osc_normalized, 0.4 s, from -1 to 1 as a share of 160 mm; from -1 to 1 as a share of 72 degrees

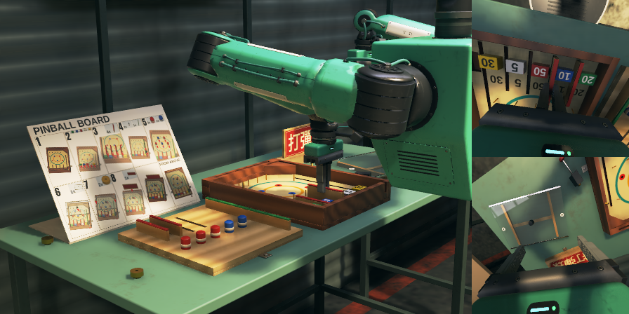R 556 -506 248, 0 0 -100, 29 96 0, 110. L 411 -70 46, 0 0 -100, 2 100 0, 7. Base. Camera -506 1270 519, 66 -72 -23, -74 -67 -2

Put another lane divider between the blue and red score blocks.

[0.000, 0.000, 0.000, 0.000, 0.000, 0.000, -1.00, 0.005, -0.001, -0.093, 0.000, 0.000, 0.000, 1.00, 0.000, 0.000, 0.000]
